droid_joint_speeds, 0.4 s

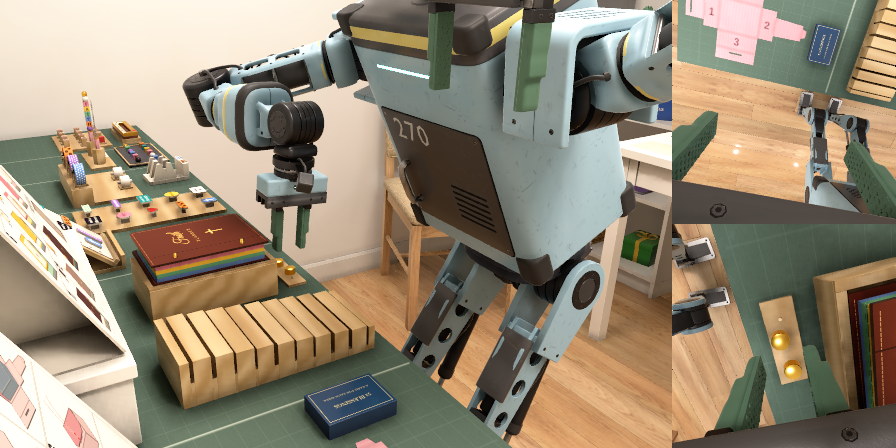R joints 97 34 -91 136 -113 94 11, 320 -109 65, 9 -1 -100, 100 1 9, 34. L joints 20 118 38 117 -49 102 -138, 329 353 402, 0 0 -100, 0 -100 0, 110. Torso joints 423. Base. Camera 738 810 506, -45 -81 -38, -87 49 0

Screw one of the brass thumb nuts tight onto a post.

[-0.05, -0.01, -0.05, -0.02, -0.09, -0.03, 0.00, 0.69, 0.00, 0.00, 0.00, 0.00, 0.00, 0.00, 0.00, 0.00, 0.000, 0.000, 0.000, 0.000]
